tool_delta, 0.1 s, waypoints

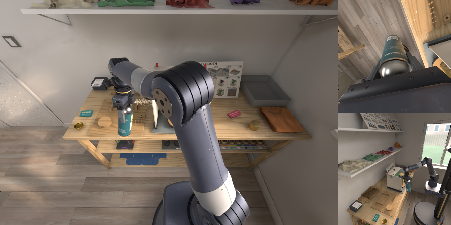R -201 473 396, -9 97 -23, 17 24 96, 65. Base. Head 0 49. Camera 785, 0 75 66, 100 0 0

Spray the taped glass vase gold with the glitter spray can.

R500500499500501500490 B499500500 E502501
